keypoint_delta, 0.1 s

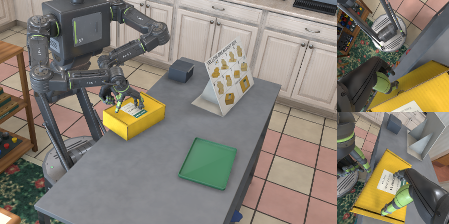R -107 1022 1445, -12 99 -6, 74 13 66, 96, tips 15 -12 123, 21 106 124, -1 110 124, -13 107 121, -28 105 102. L -162 1081 1548, 56 69 -46, 53 -72 -44, 9, tips 15 -29 124, 15 -64 125, 7 -43 74, -10 -40 66, -21 -39 59. Base. Camera 1946, 5 58 81, 100 -8 0

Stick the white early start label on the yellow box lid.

R476513517501499496489501509t500500500i499501500m503497503r500500501l500500500 L499500501498503501503496497t500499500i500500500m500500500r500500500l500500500 B500500500
